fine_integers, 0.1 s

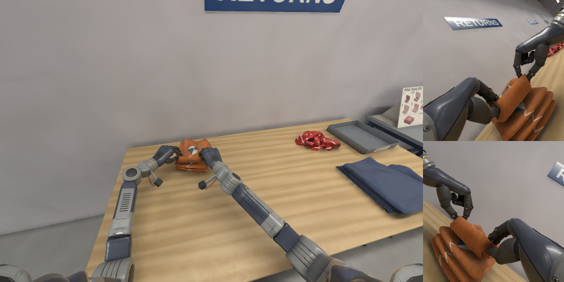R 621 43 934, 65 34 -69, 61 32 73, 2, tips 16 38 125, 26 56 126, 8 55 129, -10 43 56, -22 42 51. L 630 169 932, 59 -42 -69, -56 41 -72, 1, tips 15 -37 124, 25 -53 126, 6 -52 126, -10 -43 56, -22 -42 51. Base. Head 0 40. Camera 119 0 1465, 76 0 -65, 0 -100 0
62138,4338,93365,13231,21896,9432,240,1552,3795,12453,2644,5552,12591,775,5519,12910,-995,4332,5580,-2181,4186,5087,63028,16929,93225,-11753,23155,-9879,81,1526,-3705,12432,2464,-5345,12642,605,-5227,12585,-1018,-4320,5589,-2197,-4158,5060,0,0,0,-13,7006

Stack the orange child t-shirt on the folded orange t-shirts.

61198,4376,92666,13392,22115,9195,2,2079,7897,10145,1920,3462,11585,291,2725,11123,-1007,4359,5561,-2123,4113,5112,62097,17081,92528,-11859,23315,-9705,0,2096,-7770,10117,1774,-3002,11458,447,-3155,11230,-1027,-4322,5553,-2126,-4075,5125,2,-3,1,-13,7010
